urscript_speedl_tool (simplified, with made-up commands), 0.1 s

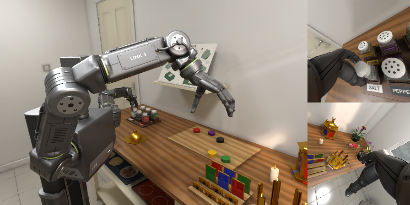R 150 192 534, 0 100 0, 96 0 -28, 81, tips 13 -10 103, 18 89 104, 3 90 105, -11 90 102, -24 88 86. L -194 535 1631, -2 100 -1, -36 -1 -93, 49, tips 13 -8 105, 20 -69 105, 6 -69 105, -8 -33 49, -18 -34 44. Base. Camera 1491, -1 29 96, 100 5 0

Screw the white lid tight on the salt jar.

right: speedl(in_tool([0.000, 0.000, 0.000, 0.00, 0.00, 0.00]), a=5)
right: rq_move(0)
right: set_thumb([0.000, 0.000, 0.000])
right: set_index([0.000, 0.000, 0.000])
right: set_middle([0.000, 0.000, 0.000])
right: set_ring([0.000, 0.000, 0.000])
right: set_little([0.000, 0.000, 0.000])
left: speedl(in_tool([-0.002, -0.005, -0.002, -0.06, -0.02, -1.92]), a=5)
left: rq_move(84)
left: set_thumb([0.000, 0.000, 0.000])
left: set_index([0.000, 0.000, 0.000])
left: set_middle([0.000, 0.000, 0.000])
left: set_ring([0.000, -0.010, 0.020])
left: set_little([0.000, 0.000, 0.020])
set_base([0.000, 0.000, 0.00])
